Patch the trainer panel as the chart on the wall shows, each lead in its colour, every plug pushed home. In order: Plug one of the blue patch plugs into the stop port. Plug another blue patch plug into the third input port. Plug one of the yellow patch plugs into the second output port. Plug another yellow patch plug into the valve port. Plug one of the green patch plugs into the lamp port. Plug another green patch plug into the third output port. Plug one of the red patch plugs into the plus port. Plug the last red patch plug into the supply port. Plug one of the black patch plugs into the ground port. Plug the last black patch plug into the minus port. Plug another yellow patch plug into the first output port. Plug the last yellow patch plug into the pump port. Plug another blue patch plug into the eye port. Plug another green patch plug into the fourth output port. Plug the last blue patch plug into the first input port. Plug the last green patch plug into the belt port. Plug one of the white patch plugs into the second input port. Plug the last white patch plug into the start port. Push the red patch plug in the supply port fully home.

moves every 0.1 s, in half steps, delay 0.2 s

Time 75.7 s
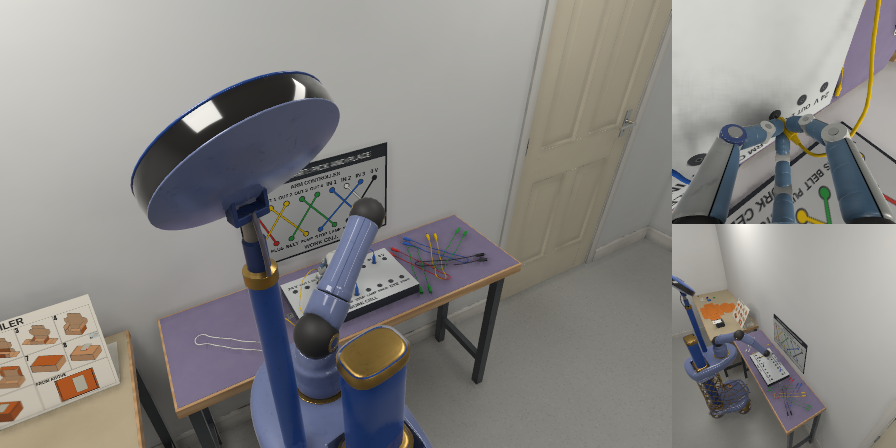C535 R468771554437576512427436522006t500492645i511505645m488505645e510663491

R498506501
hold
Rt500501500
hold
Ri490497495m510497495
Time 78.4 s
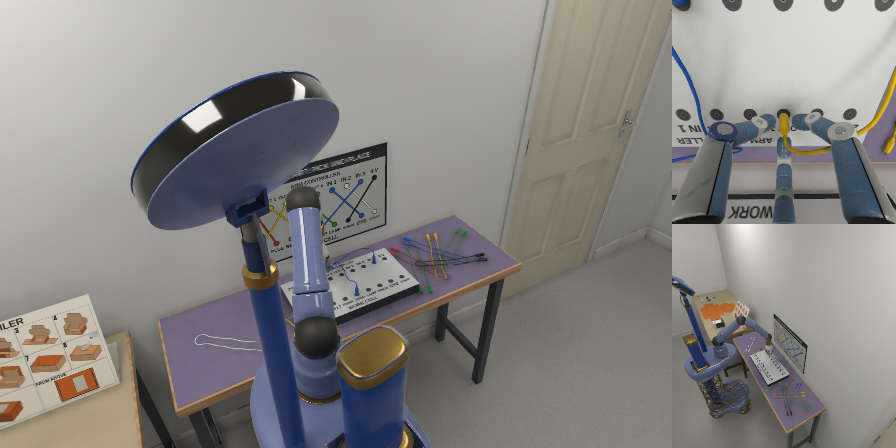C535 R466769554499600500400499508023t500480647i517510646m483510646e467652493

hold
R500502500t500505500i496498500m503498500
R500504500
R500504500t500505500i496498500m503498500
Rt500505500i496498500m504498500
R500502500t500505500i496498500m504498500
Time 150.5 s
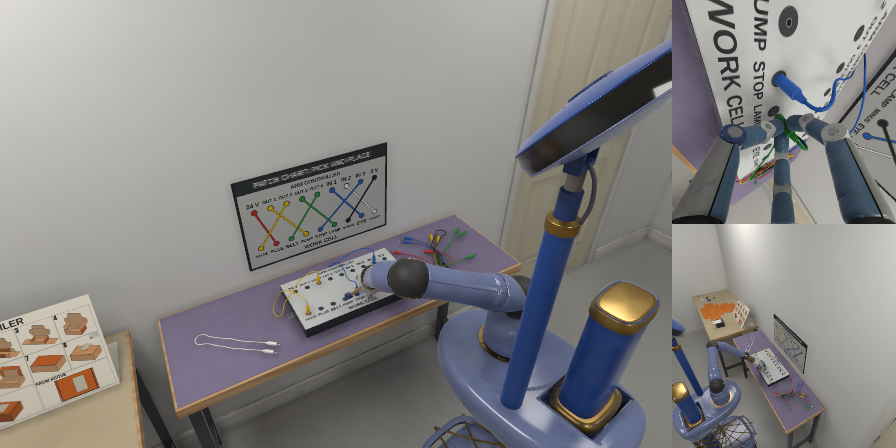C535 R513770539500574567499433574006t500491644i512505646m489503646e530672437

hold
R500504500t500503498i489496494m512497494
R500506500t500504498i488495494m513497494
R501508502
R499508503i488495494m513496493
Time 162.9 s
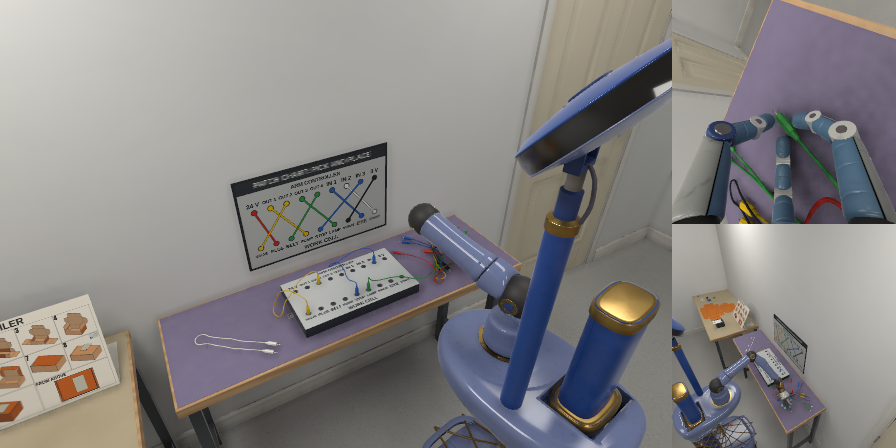C535 R618786592564568534439573469023t500480646i518508646m483509646e554686517

Rt500504500i495499500m505499500
Rt500501500i499502500m501501500
Rt500503498i495500498m505500498
Rt500504497i492499496m507498496
Rm508498497
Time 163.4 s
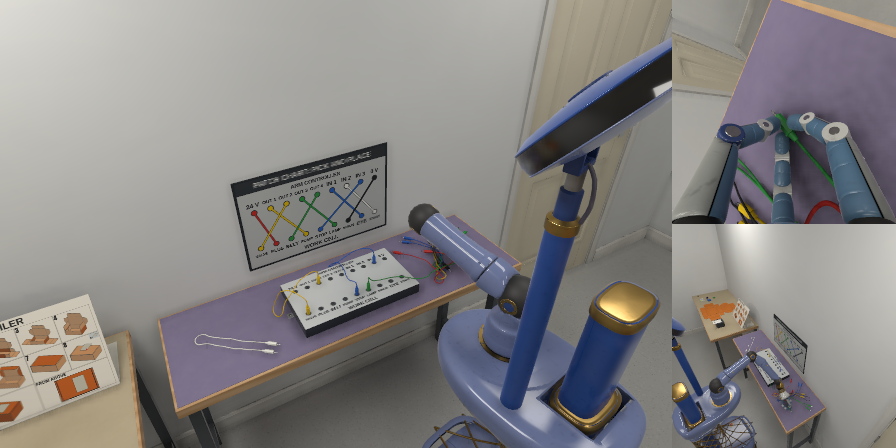C535 R618786592565568534439573469012t500487646i514505646m487505646e554687517

R502494499t500503499i493499497
R502484499
R500470500m507499497
R500460500
R500444500e504458485
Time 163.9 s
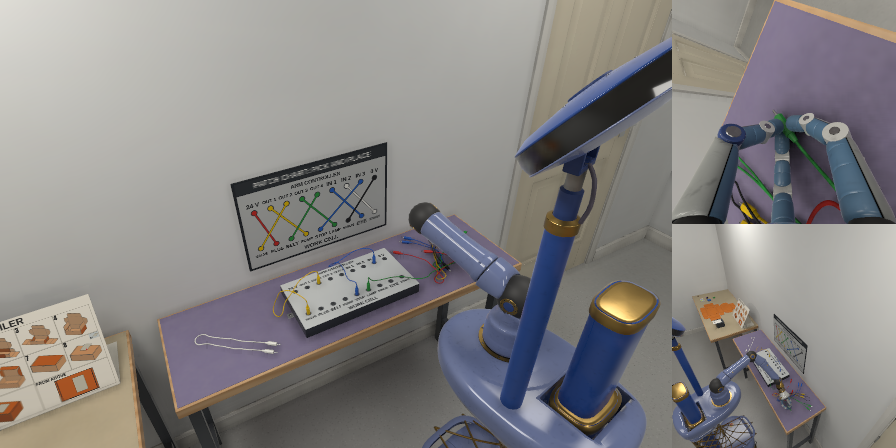C535 R618785591565568534439573469007t500491644i512504645m488504646e554686517

R502436499e505454484
R500456500
R500484500
hold
hold
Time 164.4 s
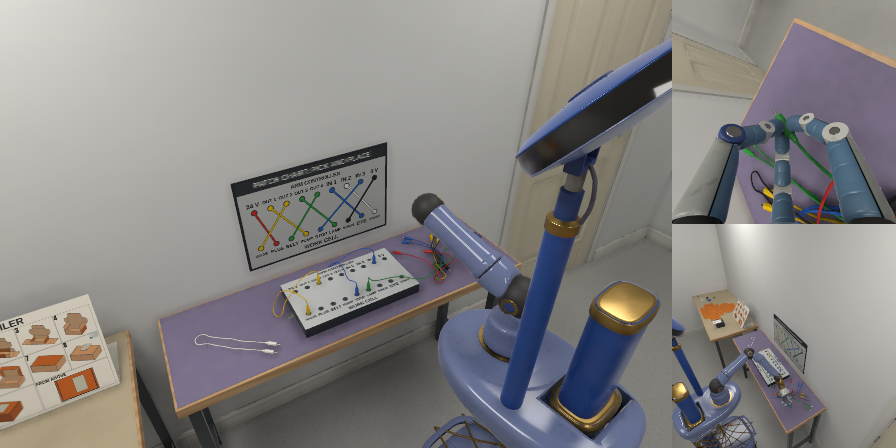C535 R618773591564568534439573468007t500491644i512504645m488504646e555676514

Ri493499498
hold
R500486500
R500456500
R500432500i492499497
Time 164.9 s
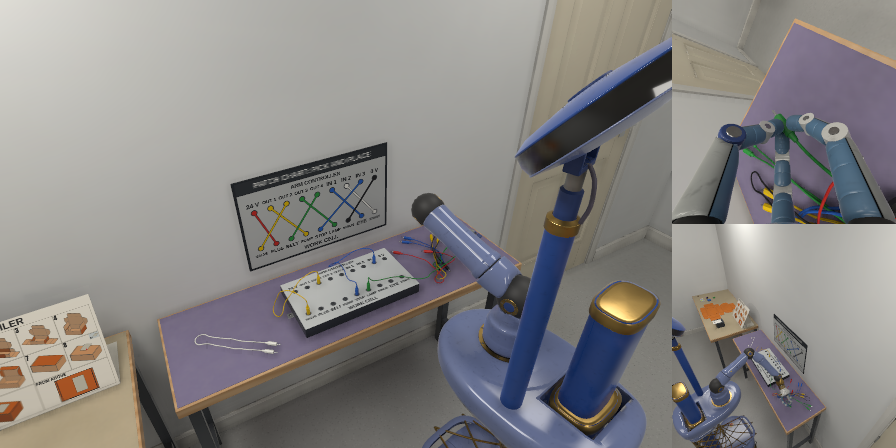C535 R618772591565568534439573468007t500491644i513504646m488504646e555676514

R500424500
R500420500
R502410499
R502420499
R500456500
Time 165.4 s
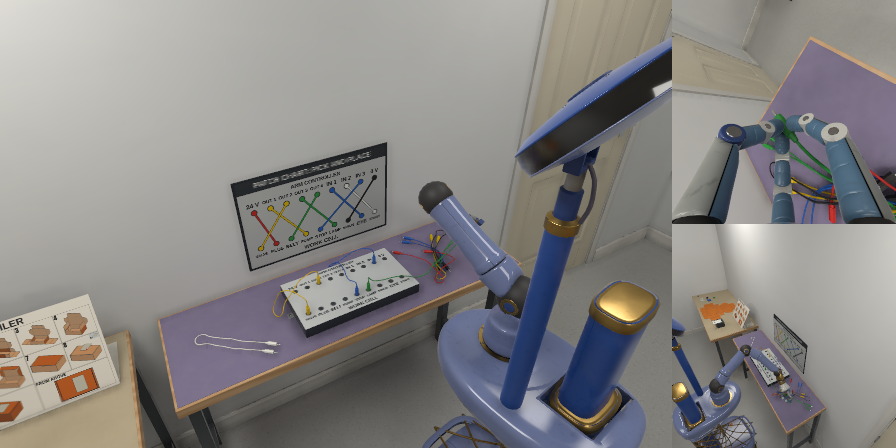C535 R618754591564568534439573468007t500491644i512505646m488504646e559663509

hold
hold
hold
B500502500
B503510500
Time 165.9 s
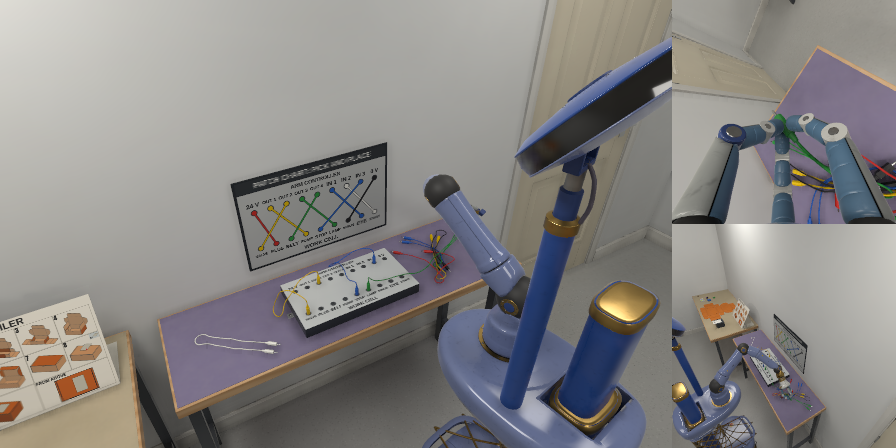C535 R618746591565568534439573468007t500491644i512505646m488504646e562656505

B506522500
B509535499
R497498499i492499496 B512545499
B515553499
B516559499
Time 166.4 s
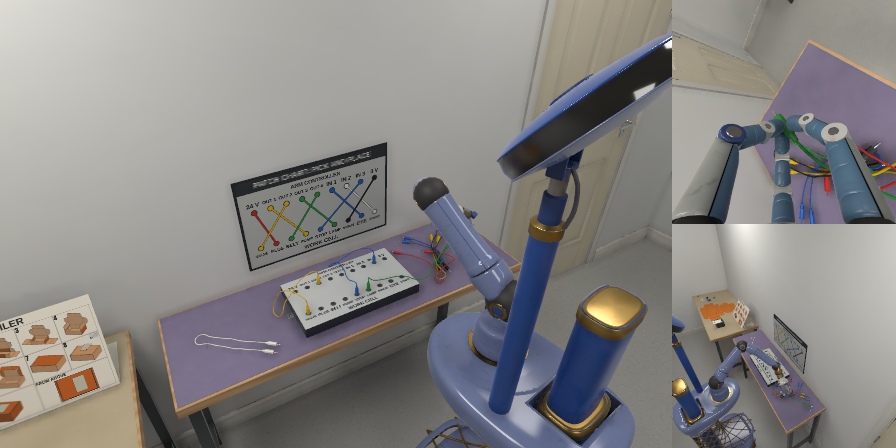C535 R608746587565568534439573468007t500491644i512505646m488504646e554657502

B516561499
B516561499
B516557499
B514551499
B511542500
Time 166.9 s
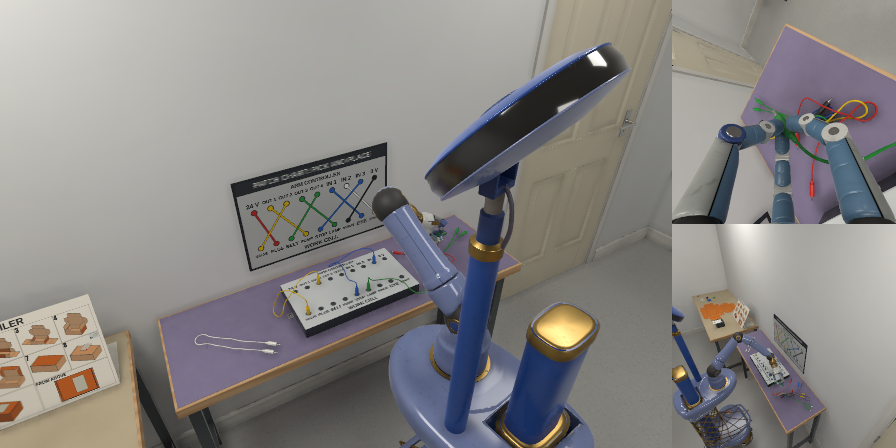C535 R579746577565568534439573469007t500491644i512505645m488504646e525657492

B508532500
B505519500
hold
hold
hold
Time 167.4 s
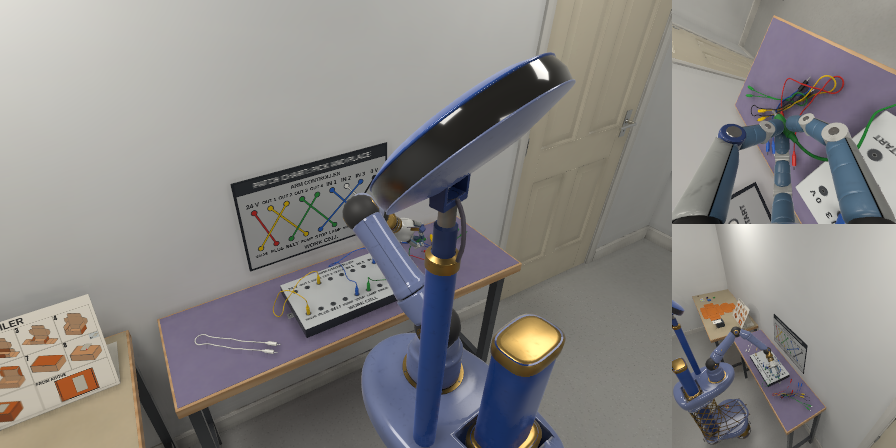C535 R562746571565568534439573469007t500491644i512505645m488504646e506657485

hold
hold
hold
hold
hold
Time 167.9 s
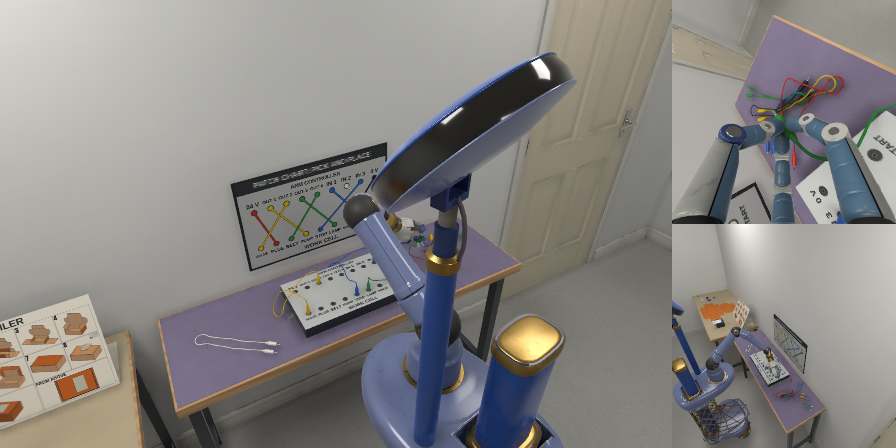C535 R562746571565568534439573469007t500491644i512505645m488504646e505657485

R490474498507506505500
R478452496516512514500
R462454492525520523500
R449470492531526531500
R437482491534530537500
R429488488535532538500
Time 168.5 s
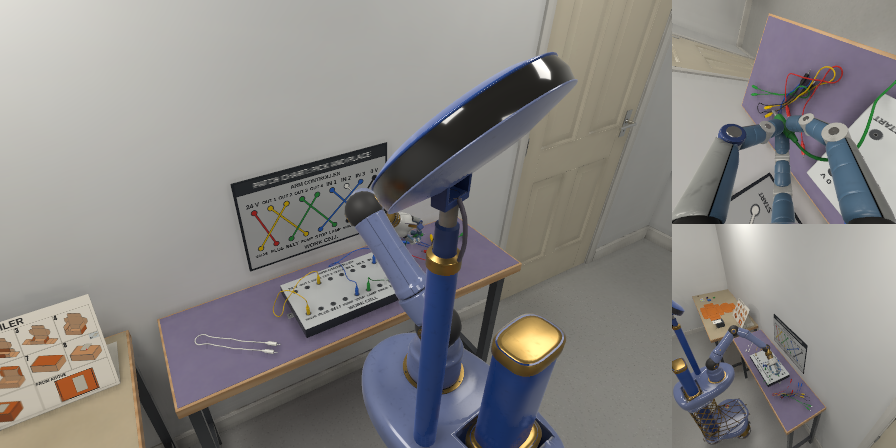C535 R559740570562570535433571478007t500491644i512505645m488504646e507651480

R422494488535534538500
R418498488533534539500
R417500486529532539500
R419500485527532540500
R417502486527532540500
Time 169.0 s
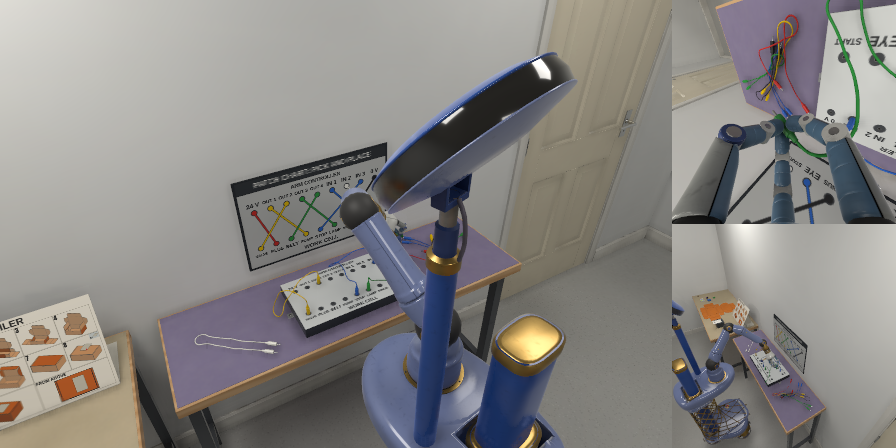C535 R538737567547577543412541523007t500491644i512505645m488504646e503647471

R415506487525534541500
R412508486524534544500
R410510485525534546500e470508468
R412512486522534545500e469512469
R417514486520534544500
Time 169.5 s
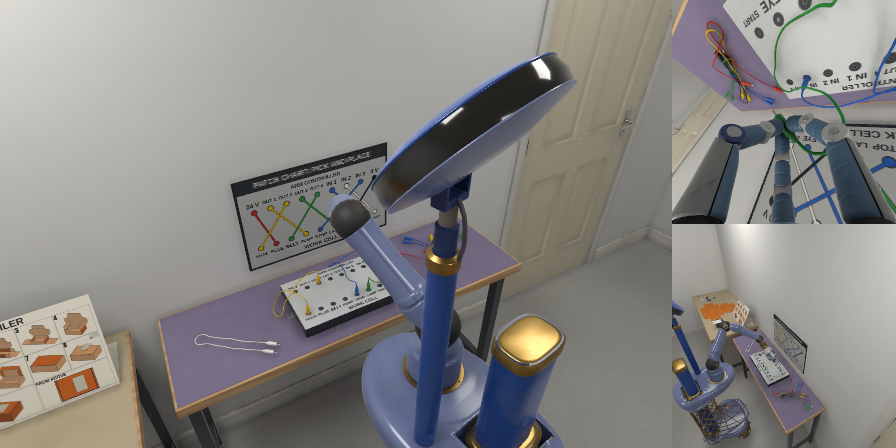C535 R516738563532580550417499556007t500491644i512505645m488504646e497646462

R422518488518534545500
R422522488517534547500
R427528488514534546500
R434534488513532547500
R441544489513532547500
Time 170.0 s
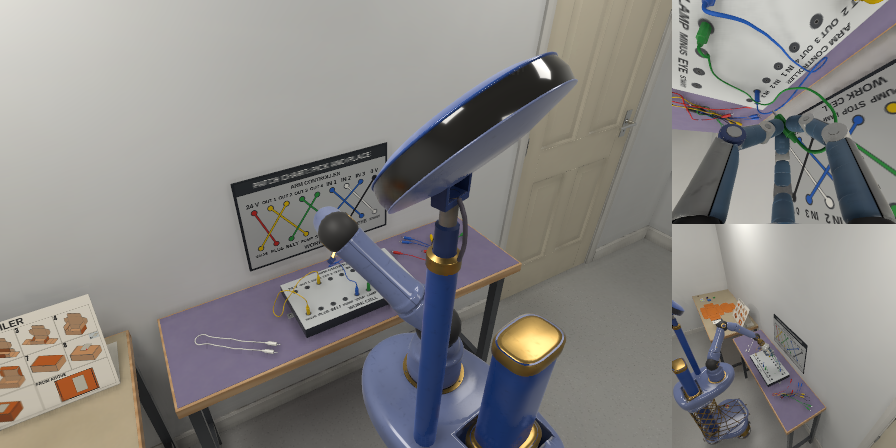C535 R493742560517580557448458574007t500491644i512505645m488504646e490650455

R451556491512532546500
R463568494508526538500
R479572497505518529500
R490562498
R497544499501500506500
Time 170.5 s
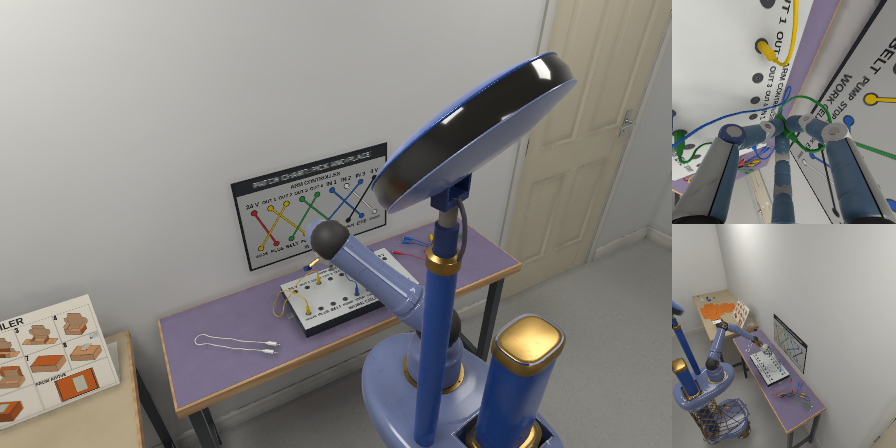C535 R478755558502578562492438578007t500491644i512505645m488504646e485655456

R499524498
hold
hold
hold
hold
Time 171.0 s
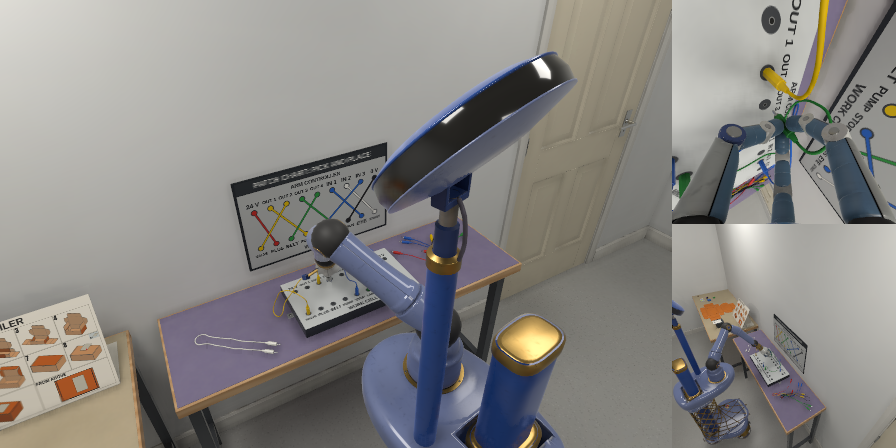C535 R477765557499577563499437577007t500491644i512505645m488504646e485658461

R504512498
R507522496
R505520497
R502512499
R500508500m508499497
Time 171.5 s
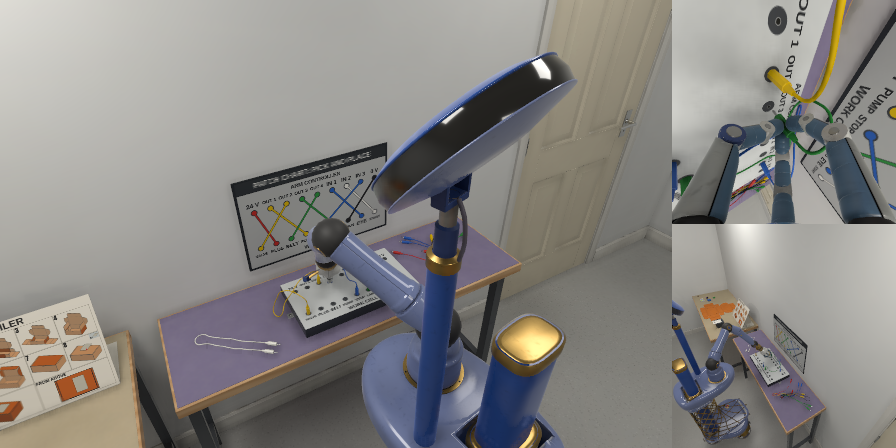C535 R478767557499577563499437577007t500491644i512505645m488504646e486659463

R500506500
R500506500
R500506500
R500504500
hold
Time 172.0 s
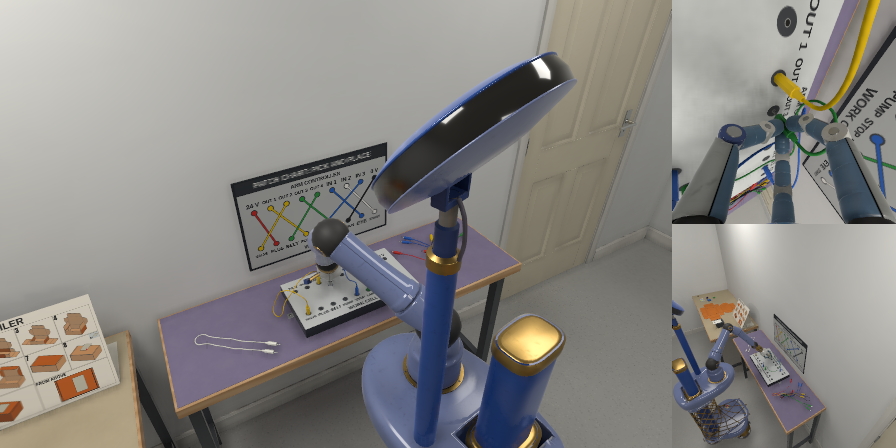C535 R478770557499577563499437577007t500491644i512505645m488505646e485660464

hold
hold
hold
R500504500t500502499i489497495m511497495
R500506500i488496494m512496494
R500508500t500503498i490496495m511496494
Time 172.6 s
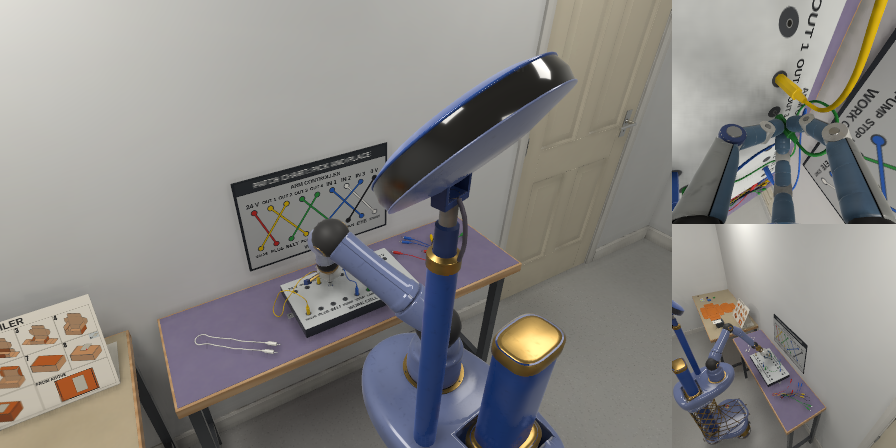C535 R478770557499577563499437577007t500491644i512505645m488505646e485660464

R500510500
Rt500502499
Ri489497495
hold
hold
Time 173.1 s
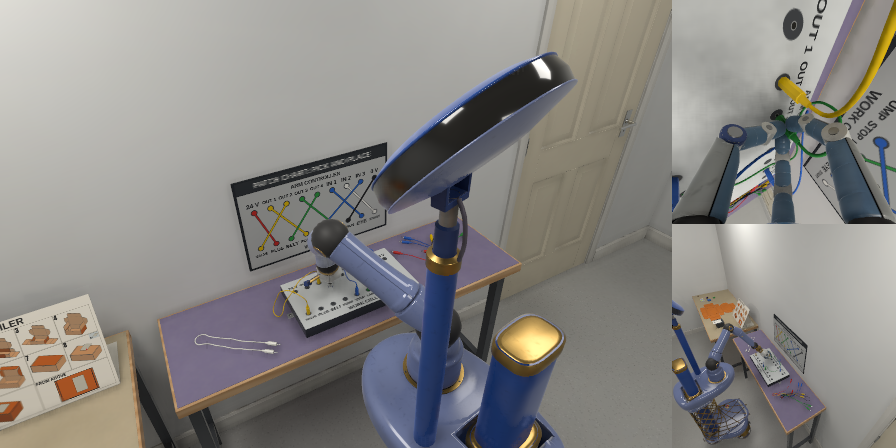C535 R478772557499577563499437577004t500494643i512504645m489504645e485661465

Ri494499498m505498498
Rt500500499i500500501m501500500
Rt500499500i501500500m499501500
Rt500498501i501501500m499501500
Rt500497501i502501499m498502500
Rt500496501i502502500m497502500
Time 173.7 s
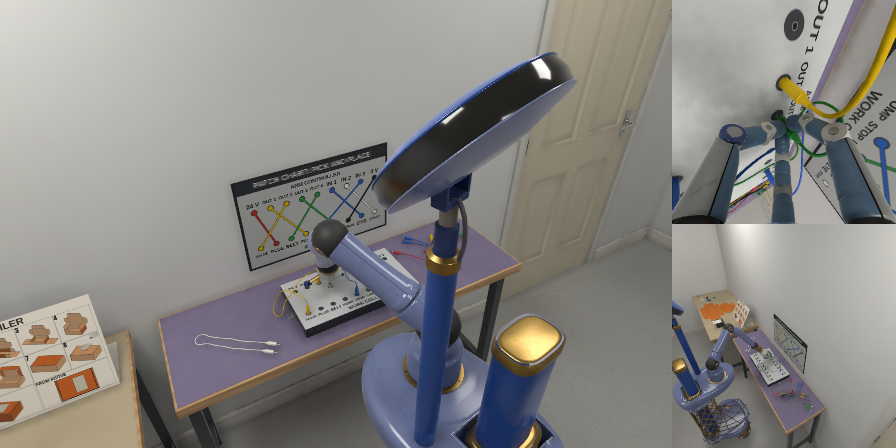C535 R478772557499577563499437577007t500493643i513504646m488504645e485661465

Rt500496500i503503500m497502500
Ri502502500m498501500
hold
Rt500496501i500501500m499502500
R499496503488512504500t500494502i501502501m499502501
R499488507467530510500t500494503m499503501
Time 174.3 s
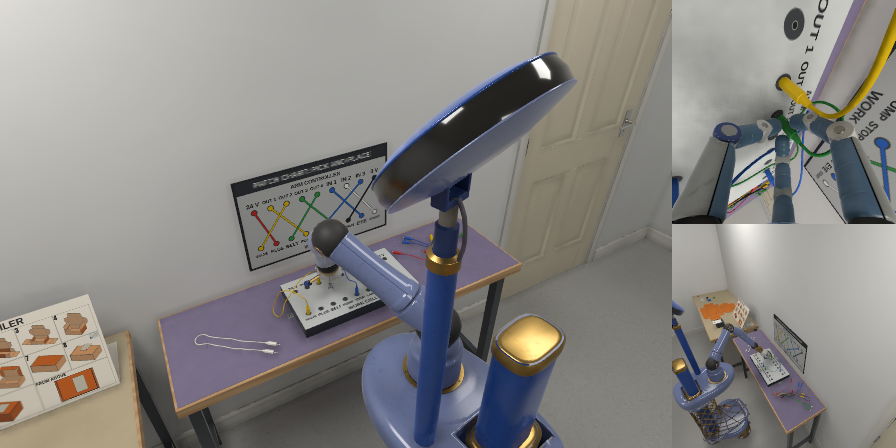C535 R478772557499577563499437577014t500488643i516507645m485506645e485661465

R495482512450544516500i501502501m499502501
R496480513440552519500t500498501
R497480513439552517500
R501482511445548516500t500499500
R500486509457538513500
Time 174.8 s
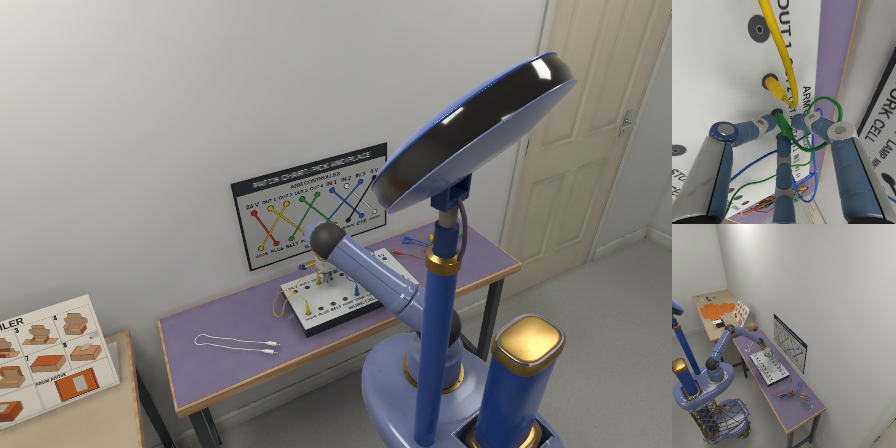C535 R477770558504591541523459588021t500482646i517509646m484509646e484666469

R501490506470526511500
R502496504481516507500i500501500
R501498502
hold
hold
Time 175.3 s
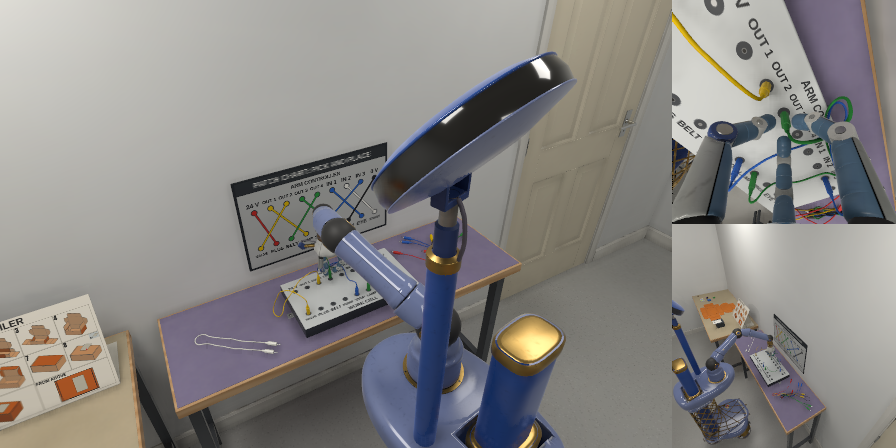C535 R477766559501600501556499583022t500481646i517509646m484510646e490673484

hold
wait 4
R504502504
R506504508
hold
hold
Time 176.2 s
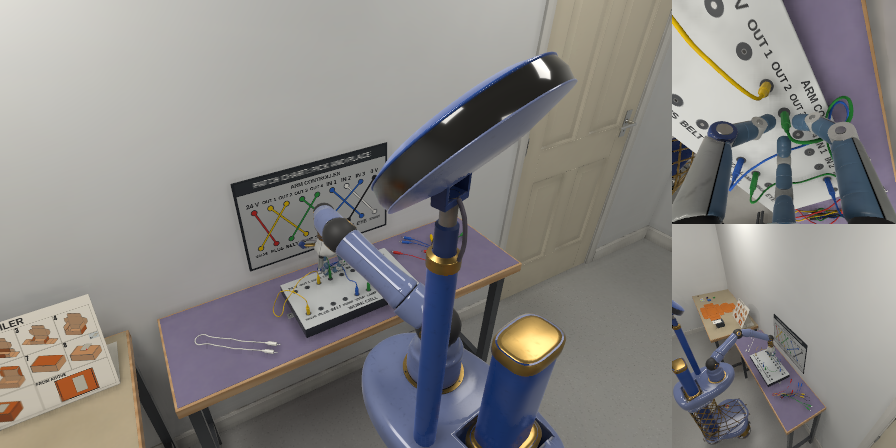C535 R477767559500600501557499582022t500481646i517510646m484510646e491673485

hold
Ri501501500
Ri501501501
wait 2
Rt500504500i495497500m504498500
R500498500
Rt500504500i495497499m504498500
Rt500504500i495497499m504498500
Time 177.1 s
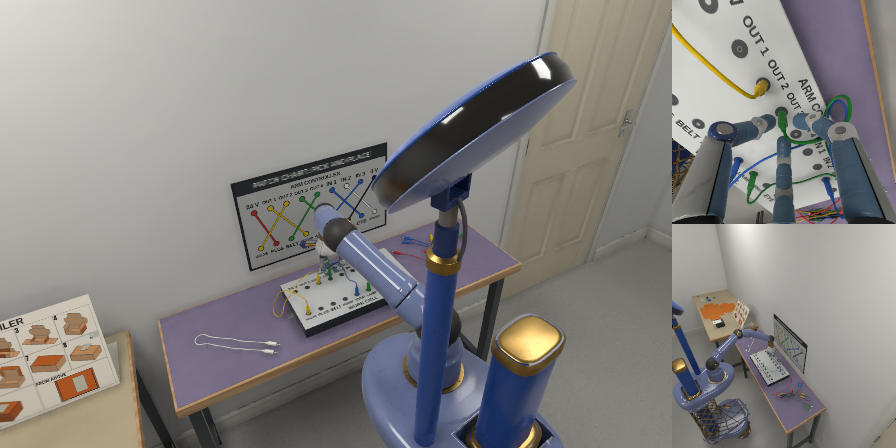C535 R477767560500600501557499582022t500481646i517510647m484509646e491674485

Rt500504500i495497500m504498500
Rt500504500m504497500
Rt500504500i496498500m504497500
R500502500t500504500i495497500m504497500
R502504499t500499500i495497500m500500499
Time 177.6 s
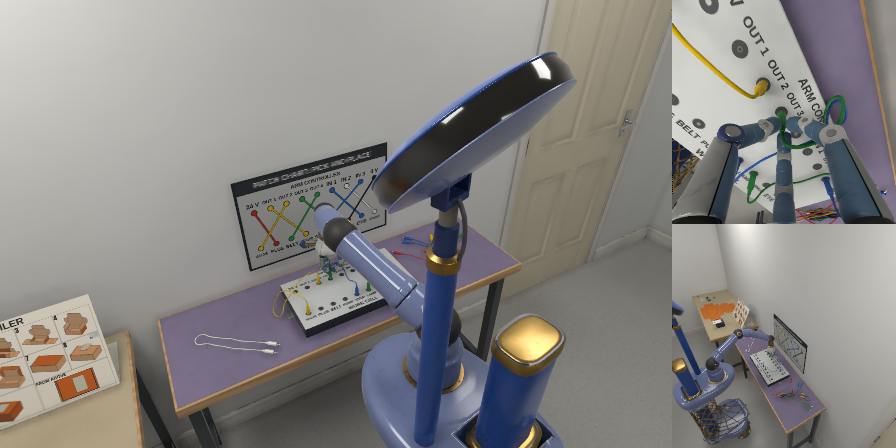C535 R477767560500600501557499582007t500488646i510505647m490506647e491674485

R501508497t500501499i499499499m502499499
R501512497t500507497i492496495m509494495
R501516497t500511495i489494492m514492493
R501520497t500507498i493496496m509494496
R502524499
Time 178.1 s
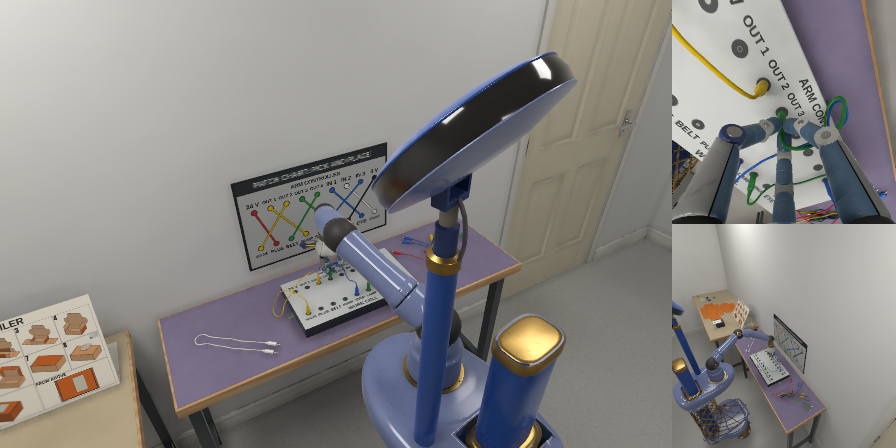C535 R477767560500600501557499582004t500489646i506504647m491506647e491674485

hold
Rt500507497
hold
R502516499497500499500
hold
hold
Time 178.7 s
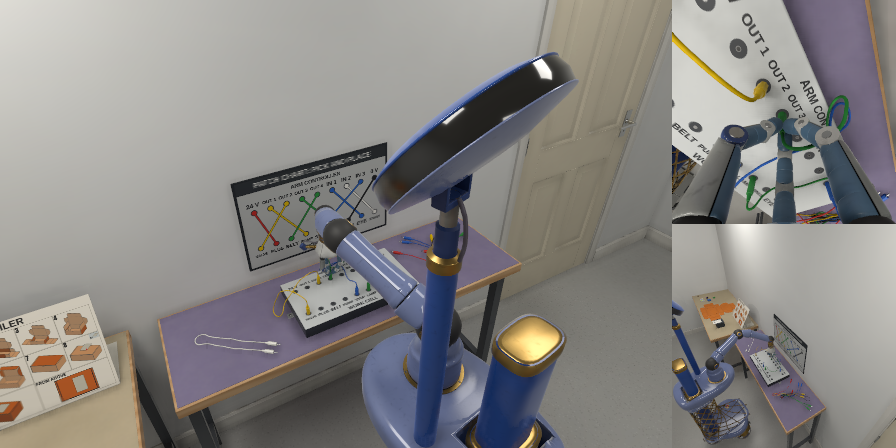C535 R477769560500600501556499583003t500490647i507504646m492506647e491675486

R502510499t500506497
R502506499t500502498i497499498m504496497
R502504499t500495500i506503500m496501499
R502502499t500490500i511507500m490504499
R501498497t500490500i512507500m489505500
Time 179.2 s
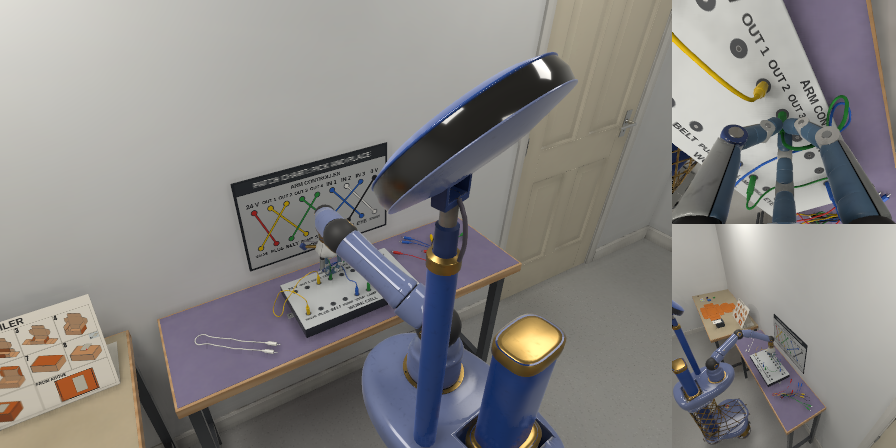C535 R477769560500600500556500583003t500489647i507504646m492506647e491675486

R500492500t500492500i510507501
R500480500t500497500i505503501m496502501
R500470500i501501500
R500454500t500501500i499500500
R500442500
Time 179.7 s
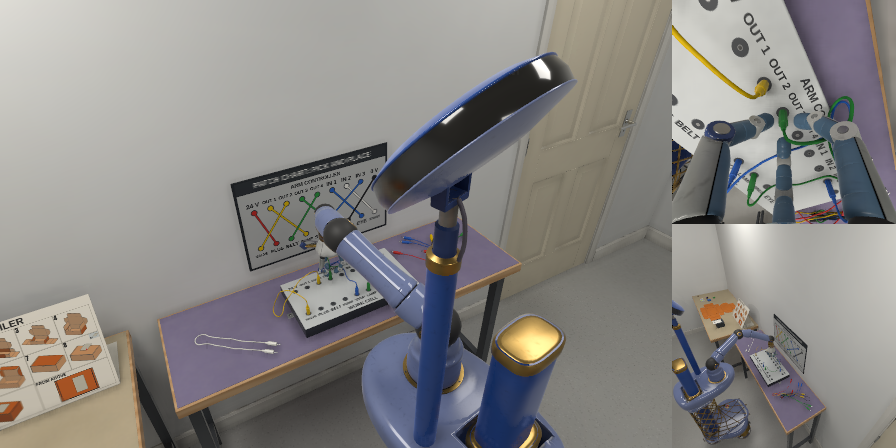C535 R478767560500600500556500583028t500478646i519511647m482511647e491674486

R500434500
R500434500e506476486
R500440500e504482489
R500452500
R500472500
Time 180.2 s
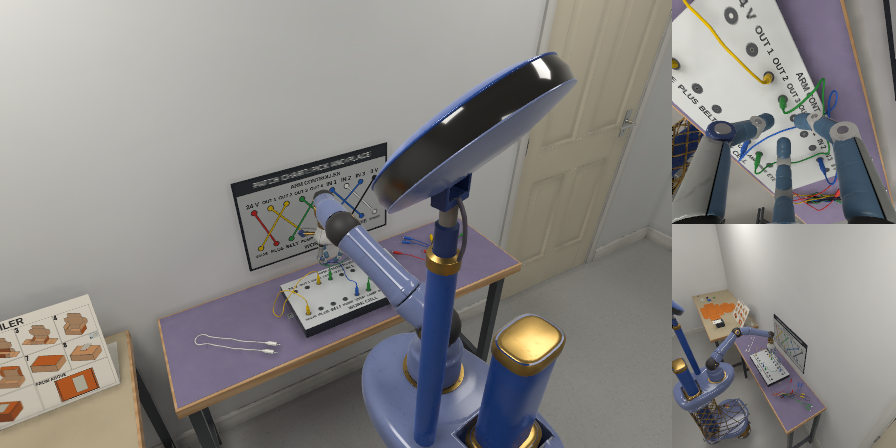C535 R477752560500600500556500583027t500479646i519511647m481511647e493667483

hold
hold
hold
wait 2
B499495500
B498485500
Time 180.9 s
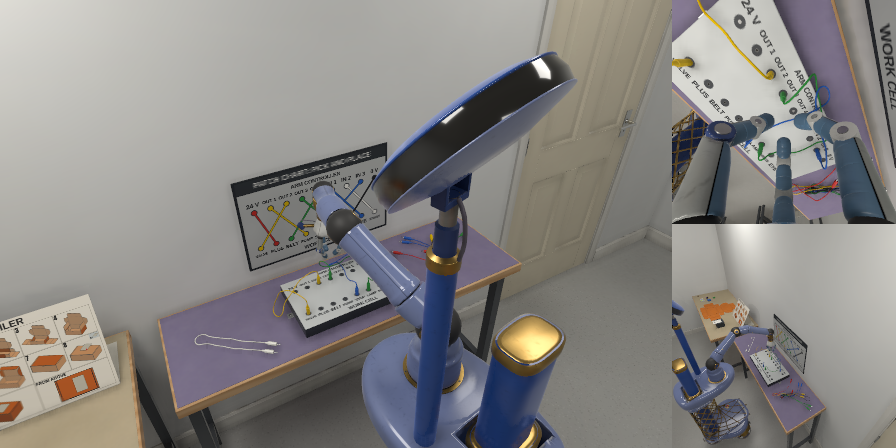C535 R477746559500600500556500583027t500479646i518511647m481511647e494665482

B496474500
B494465500
B492457501
B492451501
B491449500
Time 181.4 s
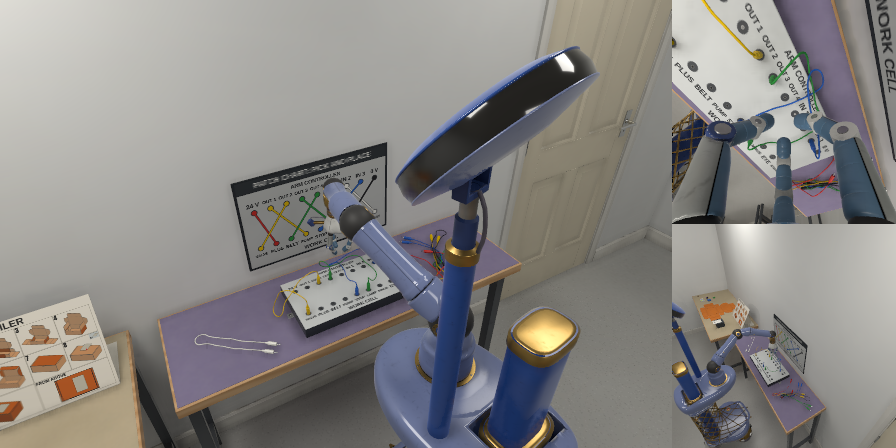C535 R488746565500600500556500583027t500479646i518511647m481511647e503665486

B491448500
B492451501
B493456501
B494463500
B495471500
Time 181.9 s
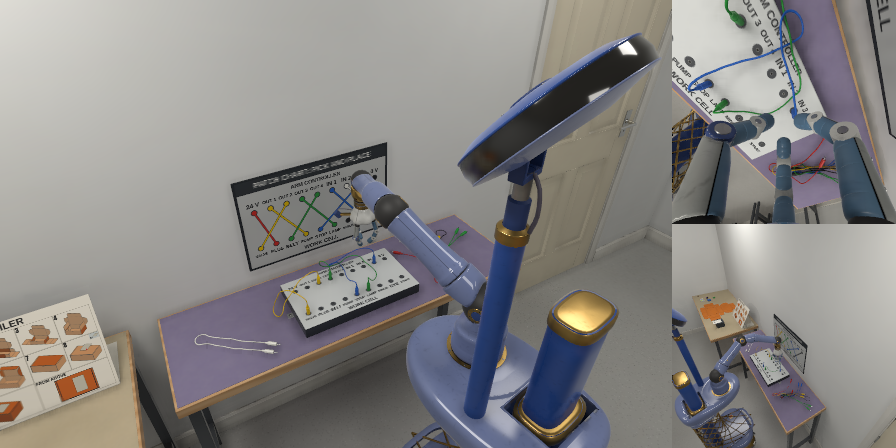C535 R512746576500600500556500583027t500479646i518511647m481511647e526665497

B497482500
hold
hold
hold
hold
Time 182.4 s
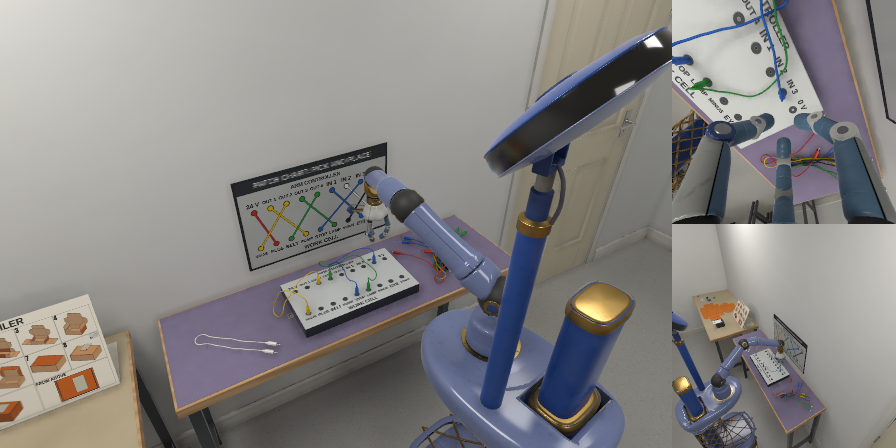C535 R521746580500600500556500583027t500479646i518511647m481511647e538665503

hold
hold
R521506507504518509500
R544514516507534519500
R559512520508544525500
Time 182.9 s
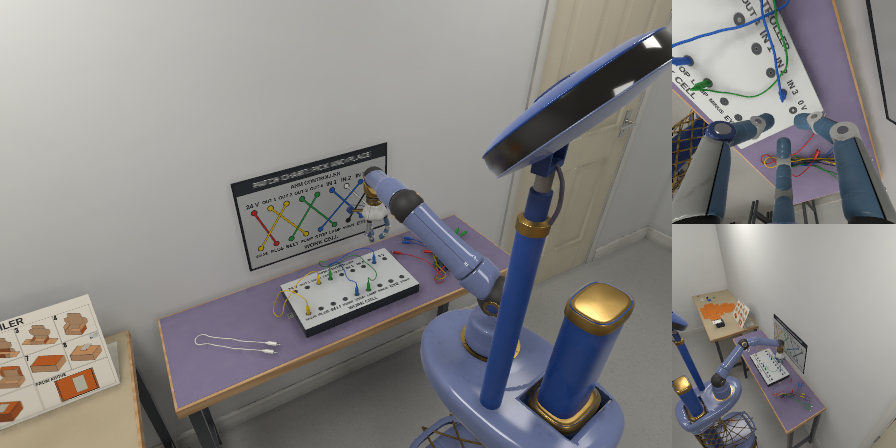C535 R522746580500600500557500582027t500479646i518511647m481511647e538665503

R562510521507546528500
R562506521505548531500
R564504520503548532500
R564502521500546531500
R562502521498544532500
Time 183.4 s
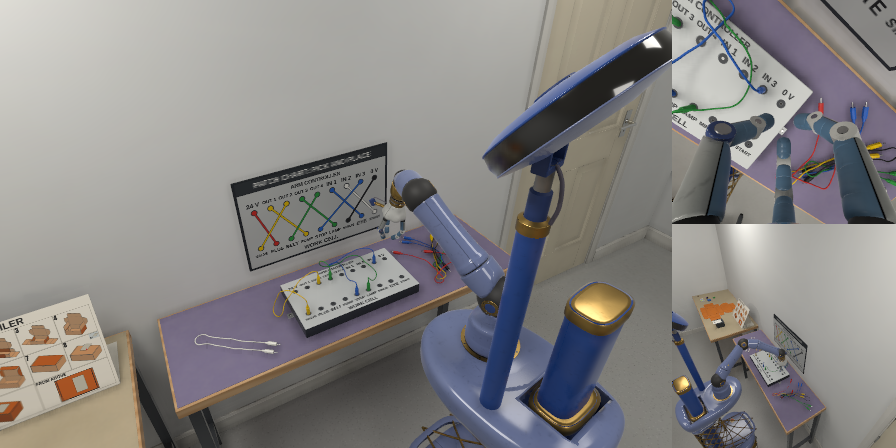C535 R536749586477597510584514553027t500479646i518511647m481511647e546658504

R559504520496544533500e546492524
R559506520495544534500e547498526
R556512519492544538500e549504531
R552518519490544538500
R545526518488540539500
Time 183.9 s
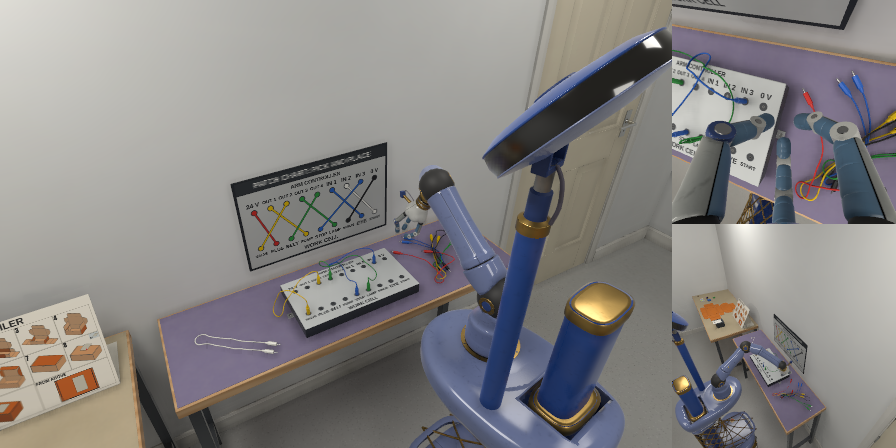C535 R551750592456587521590542515027t500479646i518511646m481511647e559654510

R538540517486538538500
R524564517486534538500
R513586518485530537500
R503588514490520525500
R494578510495510512500e510560533
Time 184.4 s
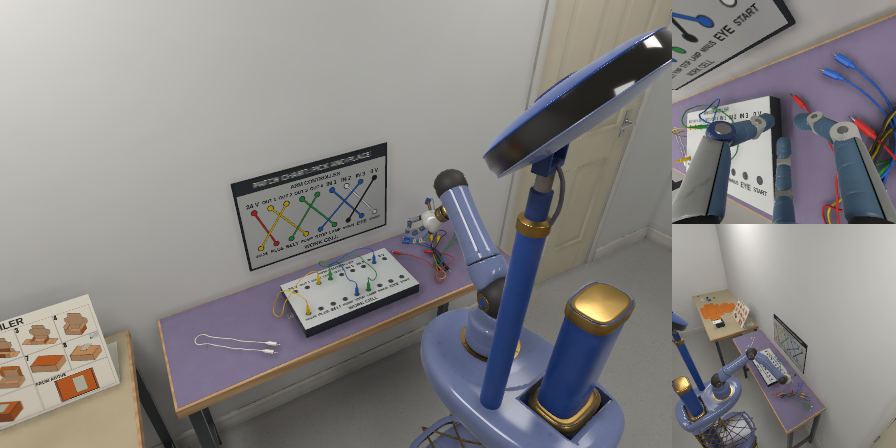C535 R560761597437572530569569479027t500479646i518511646m481511647e572661521

R488558504498504505500e496544520
R490540503
R496520502
hold
hold
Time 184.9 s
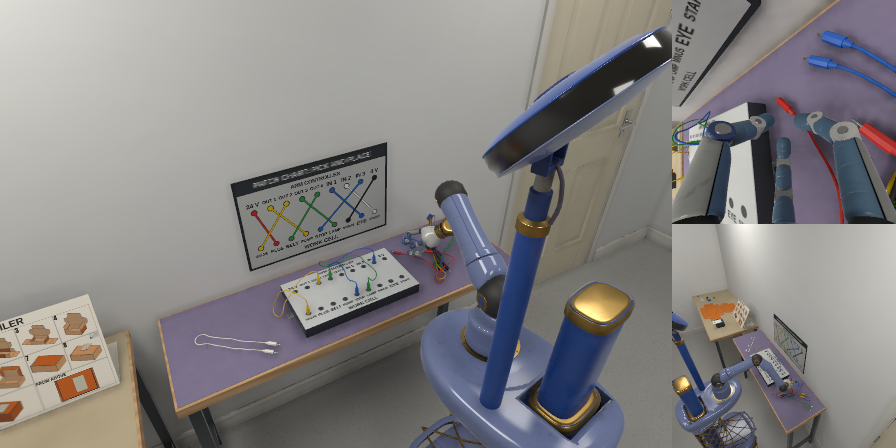C535 R558777599432567531560575471027t500479646i518511646m481511647e575675530

hold
hold
R479506511501496497500
R457516522501492497500
R452528524499492498500
R462534519500492500500
